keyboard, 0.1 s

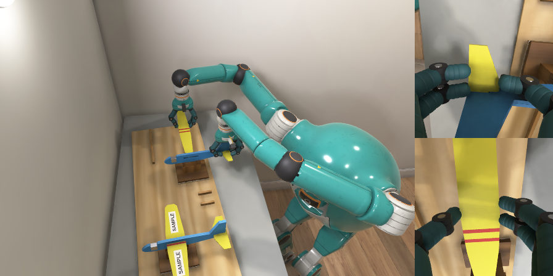R -97 900 1021, 1 100 -3, 98 -1 20, 43, tips 0 -35 145, 12 24 147, -12 25 147. L 84 906 840, 5 100 0, -97 5 -22, 29, tips 0 24 130, 12 -22 131, -12 -22 130. Base. Camera 1022, 0 70 72, 100 -1 0

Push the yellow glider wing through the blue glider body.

R> x15 thumb 0 -1 0 index 0 1 0 middle 0 1 0 L> x15
